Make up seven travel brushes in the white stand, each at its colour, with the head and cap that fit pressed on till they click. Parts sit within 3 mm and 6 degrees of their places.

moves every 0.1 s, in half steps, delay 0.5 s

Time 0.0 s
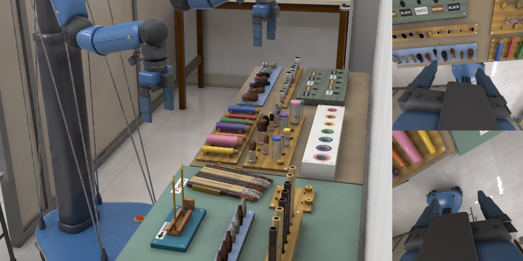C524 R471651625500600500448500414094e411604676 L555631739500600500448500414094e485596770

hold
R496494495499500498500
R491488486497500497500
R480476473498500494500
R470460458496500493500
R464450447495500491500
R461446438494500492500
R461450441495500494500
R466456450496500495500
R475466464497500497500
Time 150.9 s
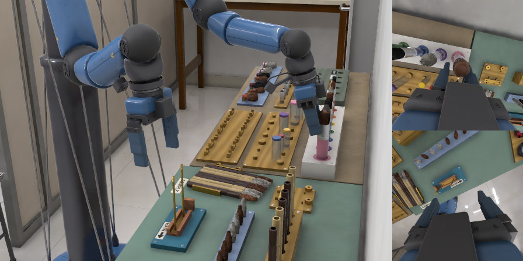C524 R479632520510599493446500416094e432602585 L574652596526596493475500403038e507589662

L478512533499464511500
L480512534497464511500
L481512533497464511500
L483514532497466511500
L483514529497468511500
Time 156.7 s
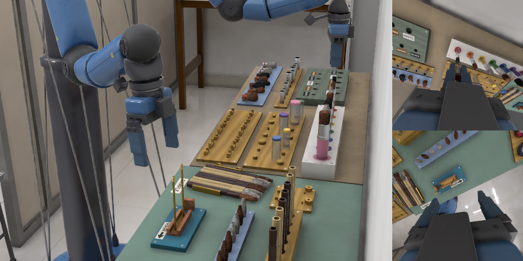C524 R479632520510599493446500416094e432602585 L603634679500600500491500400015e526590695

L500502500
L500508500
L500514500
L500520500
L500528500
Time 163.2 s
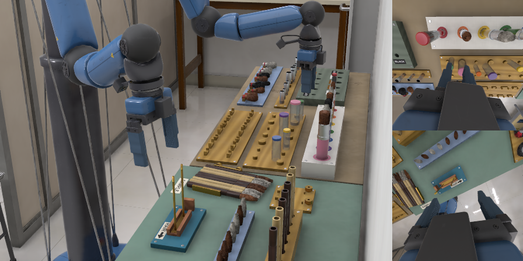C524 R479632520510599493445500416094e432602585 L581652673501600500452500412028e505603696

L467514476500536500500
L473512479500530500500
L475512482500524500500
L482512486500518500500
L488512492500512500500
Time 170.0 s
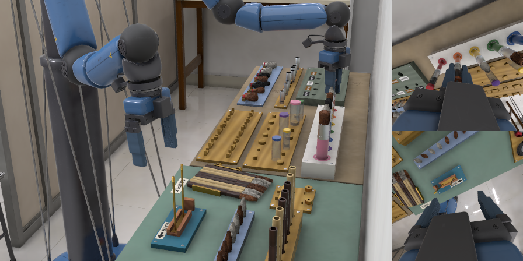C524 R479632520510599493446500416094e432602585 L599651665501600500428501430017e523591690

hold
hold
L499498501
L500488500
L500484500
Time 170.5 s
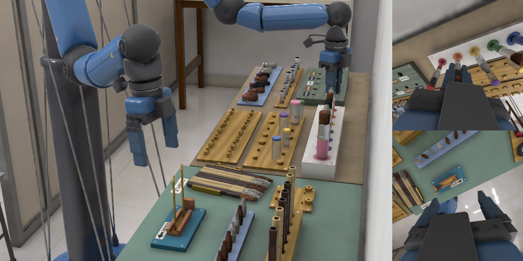C524 R479632520510599493446500416094e432602585 L599651665500600500428500430017e523591689

L500488500
hold
hold
hold
hold
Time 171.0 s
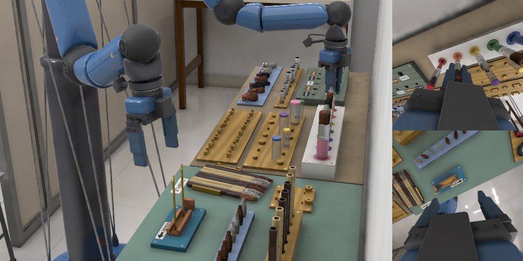C524 R479632520510599493446500416094e432602585 L599650665500600500428500430017e523591689

L500508500
L500514500500500500510
L499510501500500500509
hold
L500500500
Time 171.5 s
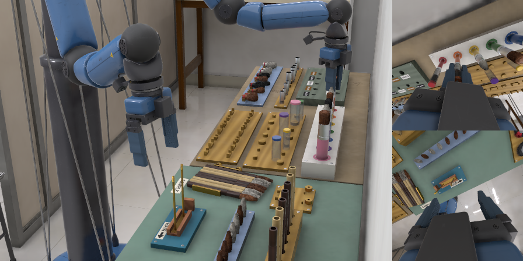C524 R479632520510599493445500416094e432602585 L599649665500600500428500430017e523591689

hold
L500500500
hold
hold
hold
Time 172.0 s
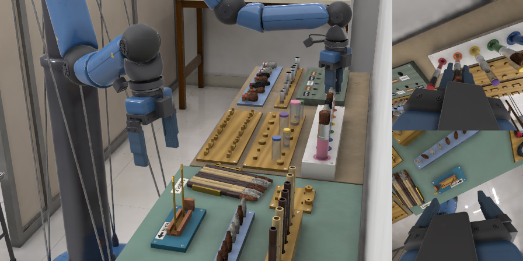C524 R479632520510599493446500416094e432602585 L599651665500600500428500430027e523591689

hold
L487496512
L473490524500500500504
L456480532500498500500
L442474525500496500500
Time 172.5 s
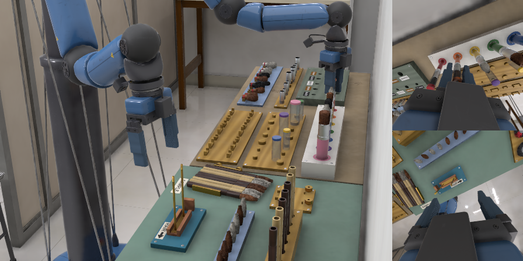C524 R479632520510599493446500416094e432602585 L599651665500600500428500430026e523591689

L437480481500494500500
L440490430500494500500
L441498408501492501500
L441500405501490501500
L443504406499492501500
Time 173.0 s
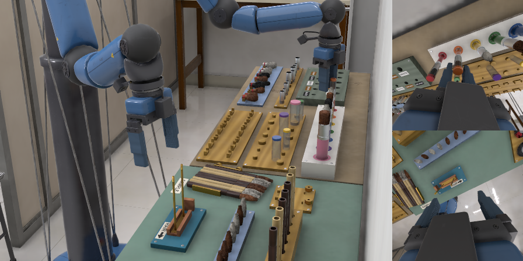C524 R479632520510599493446500416094e432602585 L594649669500600500429500430026e517596692

L443506409499492501500
L442514412499492501500
L448524418500492500500
L458540435500492500500
L473550455
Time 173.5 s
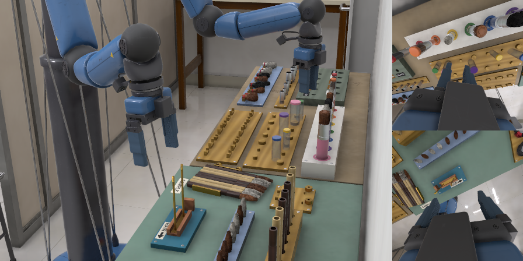C524 R479632520510599493445500416094e432602585 L577646653500600501434501425030e507600688

L483546472499496501500
L491536484
L496524496
L497514500499500499500
hold
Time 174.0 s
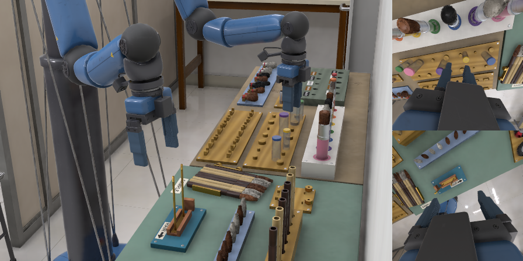C524 R479632520510599493446500416094e432602585 L563652630500600501440501420030e502600680

hold
hold
hold
L503514500
L503530500
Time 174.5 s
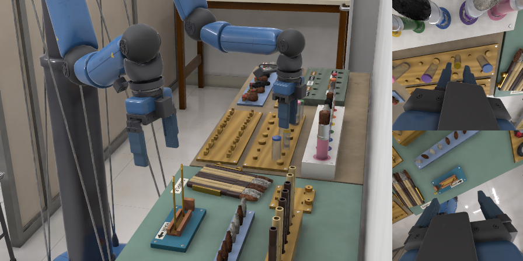C524 R479632520510599493446500416094e432602585 L560661626500600500442500419030e501600679

L500536500
L499538501
L499532501
L500524500500500500470
L500514500
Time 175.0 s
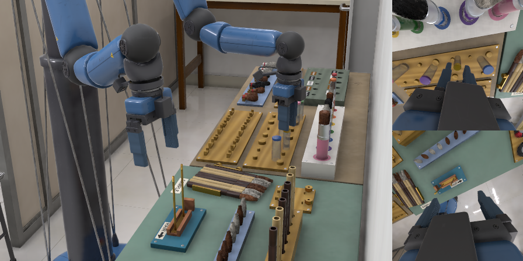C524 R479632520510599493445500416094e432602585 L561663626500600500441500419030e501600679

L500508500
hold
hold
hold
hold
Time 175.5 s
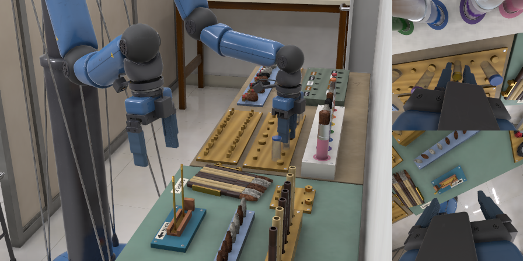C524 R479632520510599493445500416094e432602585 L561672626500600500441500419030e502600678

hold
L500484500
L503466503
L511442509
L520422517
L527410521
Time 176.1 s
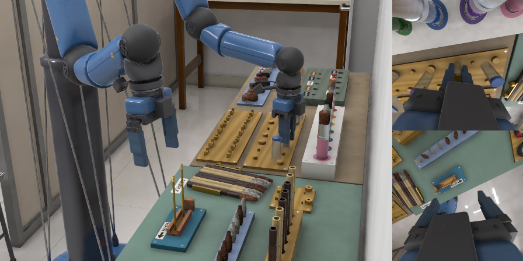C524 R479632520510599493446500416094e432602585 L561672626500600500441500419019e502600678

L531408523
L536408525
L542414529
L553426538
L563440546
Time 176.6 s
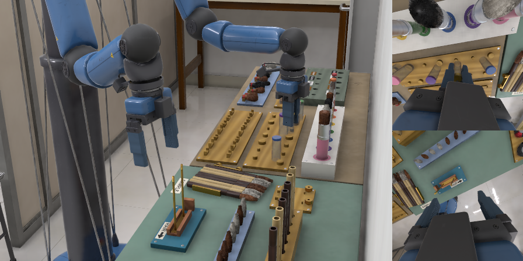C524 R479632520510599493446500416094e432602585 L564658628500600500441500419019e502600679

L571460552
L574478555
L567490547
L553498538
L537506526
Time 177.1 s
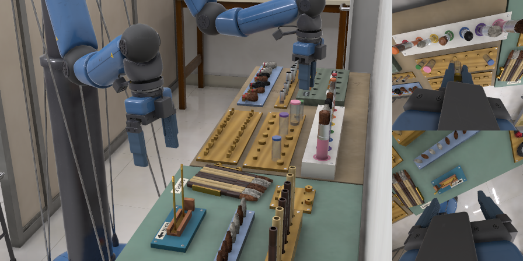C524 R479632520510599493446500416094e432602585 L576635637500600500441500419019e510596679

L522512515
L508512509
L501510501
hold
hold
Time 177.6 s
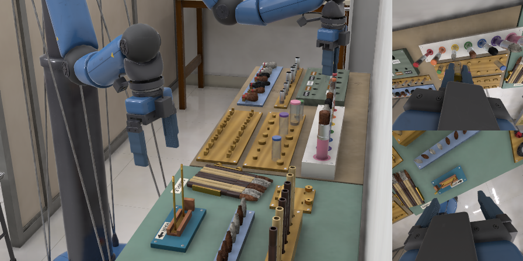C524 R479632520510599493446500416094e432602585 L593631649500600500441500419019e522590682

hold
L499504501
L499508501
L499514501
L500520500
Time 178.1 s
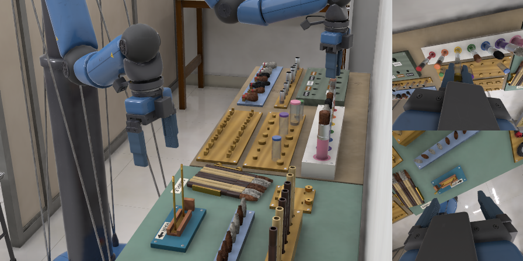C524 R479632520510599493445500416094e432602585 L595633651500600500441500419019e523589683

L500532500
L500540500
L500544500
L500542500
L497536500
L496532501
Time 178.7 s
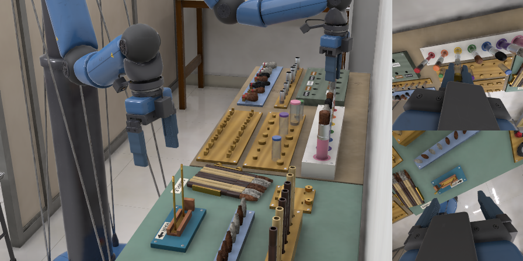C524 R479632520510599493446500416094e432602585 L595637651500600500441500419019e523589683

L496528501
L494538503499500501500
L494544503
L496550504
hold
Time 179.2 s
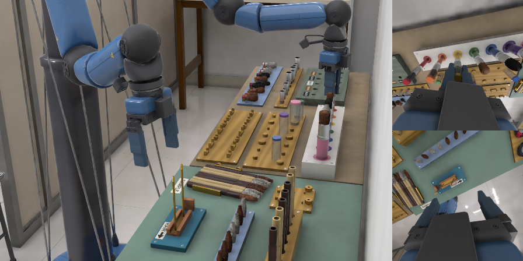C524 R479632520510599493446500416094e432602585 L595648651500600500441500419019e522590683

hold
hold
L493530504
hold
hold
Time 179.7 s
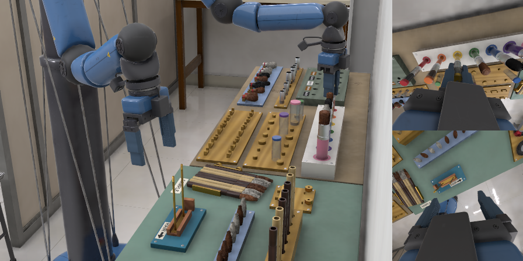C524 R478632520510599493445500416094e432602585 L595648651502600499442501419020e522589683

L497520503
L500512500
L500510500
hold
hold
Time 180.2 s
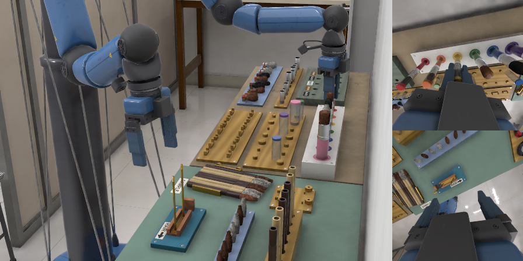C524 R479632520510599493445500416094e432602585 L595651651502600499442500419019e522590684

hold
L499498501
L499490501
L500486500
L500488500
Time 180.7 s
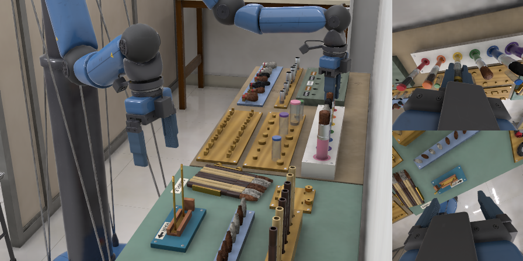C524 R479632520510599493446500416094e432602585 L595651651500600500442500419019e522590683

hold
hold
hold
hold
L500508500
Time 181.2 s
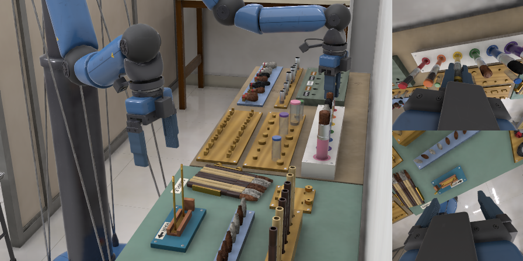C524 R480632520510599493446500416094e432602585 L595650651500600500441500419019e522590683

L499514501500500500510
L499510501500500500509
hold
L500500500
hold
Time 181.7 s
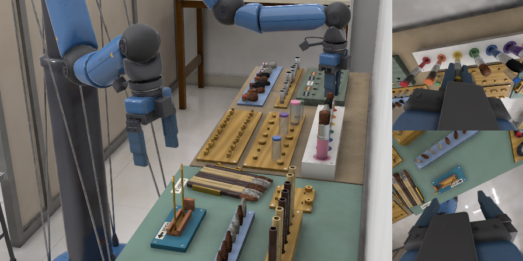C524 R479632520510599493445500416094e432602585 L595649651500600500441500419019e522590683

hold
hold
hold
hold
hold
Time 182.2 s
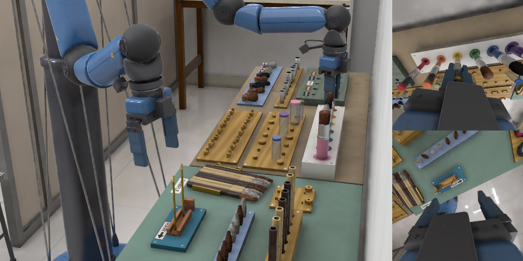C524 R479632520510599493445500416094e432602585 L595651651500600500441500419020e522590683

hold
L496498501
L487496509
L475494520500500500504
L460492533500504500500
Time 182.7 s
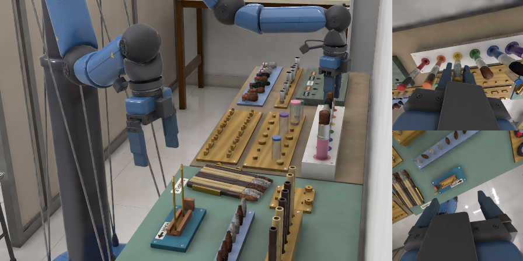C524 R479632520510599493446500416094e432602585 L595651651500600500441500419028e522590683

L455494543500512500500
L462500542500524500500
L475504538500532500500
L483510534501536501500
L485512535501536501500
L488512535500536500500
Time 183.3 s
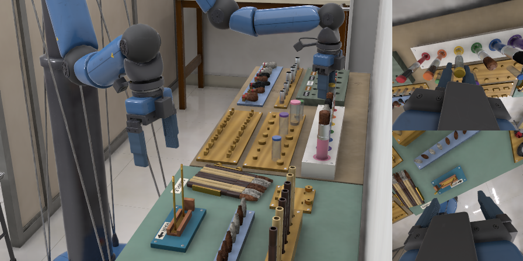C524 R479632520510599493446500416094e432602585 L590650655500600500440500420028e517595687

L487514536500536500500
L488514535500536500500
L488514535500536500500
L490514533500536500500
L490516533500534500500
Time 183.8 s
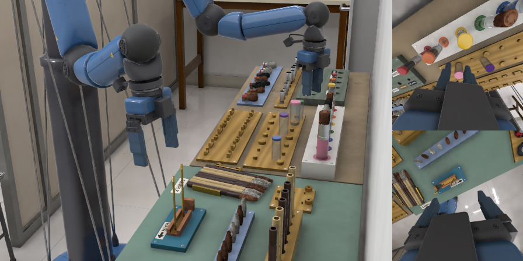C524 R479632520510599493445500416094e432602585 L583651665500600500420500440032e509600693

L493514528500530500500
L493514522500524500500
L493512517501518499500
L495512512501512499500
L498512507
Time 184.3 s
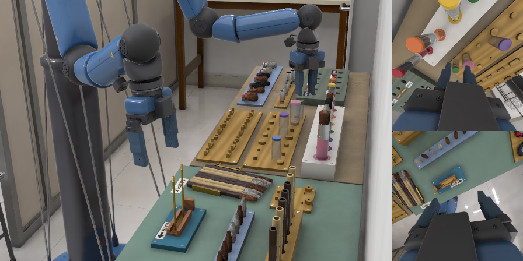C524 R479632520510599493446500416094e432602585 L580655675499600500404499471032e504603697

L500510503
L500506500
hold
hold
hold
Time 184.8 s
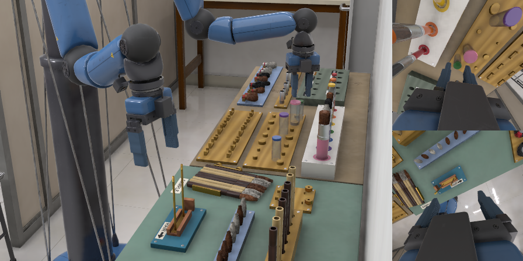C524 R479632520510599493446500416094e432602585 L578659681500600500400500492032e501605699

L500514500
L500528500
L500536500
L500538500
L500532500
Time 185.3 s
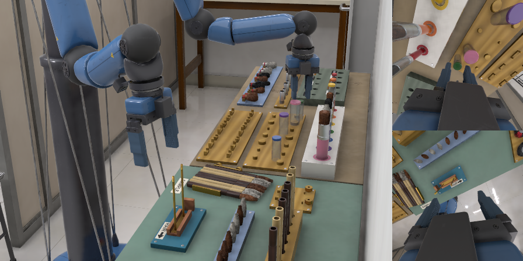C524 R479632520510599493446500416094e432602585 L578660681500600500400500492032e501605699

L500522500499502499468
L500512500
L499508501500500500500
hold
L500500500
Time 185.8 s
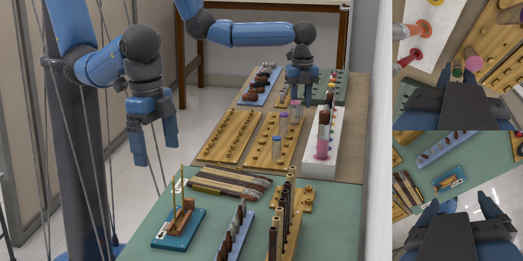C524 R479632520510599493446500416094e432602585 L578669681500600500400500492032e501605699

hold
hold
hold
hold
L500484500
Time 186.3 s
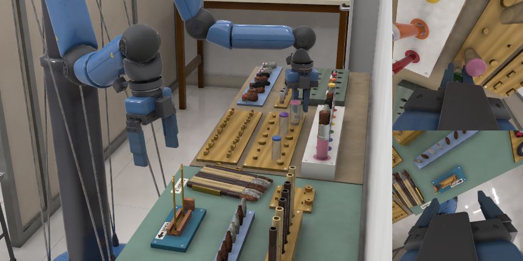C524 R479632520510599493446500416094e432602585 L578672681500600500400500493022e501605699

L500464500
L499438499497498500500
L499416499494494500500
L500406497486484499500
L502404493480476499500
L507404483479470497500
L510406469483468496500
L517424444487468498500
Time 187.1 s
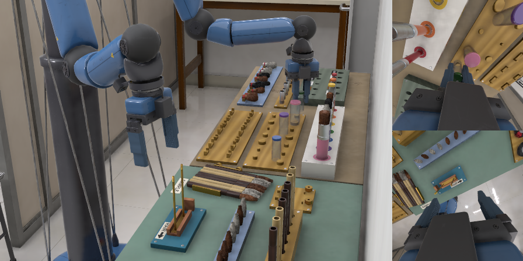C524 R479632520510599493446500416094e432602585 L578661681501600498400500491022e500605700

L524444419493470498500
L528466405501470501500
L528482402507468505500
L528490405511470506500
L527492411514472509500
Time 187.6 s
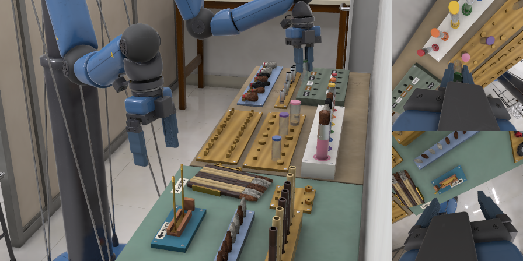C524 R479632520510599493446500416094e432602585 L580636675506598483406500467022e502604701

L523496423515476511500
L517500439512480511500
L511506458507486507500
L507510475503492503500
L503512489
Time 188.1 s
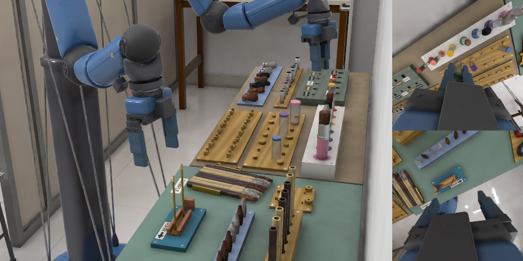C524 R479632520510599493445500416094e432602585 L587629650506599491419500441022e513597688

L501510499500500500500
hold
L500502500
hold
hold
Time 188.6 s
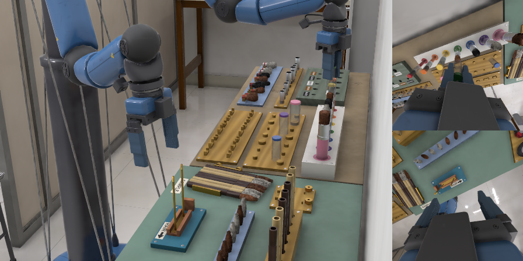C524 R479632520510599493446500416094e432602585 L591630636500600499428500430022e523587676

L499502501
L499508501
L501514501
L500522500
L500532500
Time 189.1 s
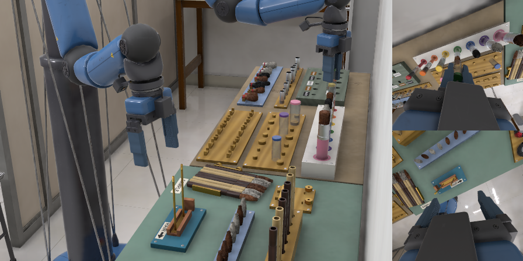C524 R479632520510599493446500416094e432602585 L591632636500600499428499430022e523586676

L500542500
L500546500
L499546501
L497540503
L497532503
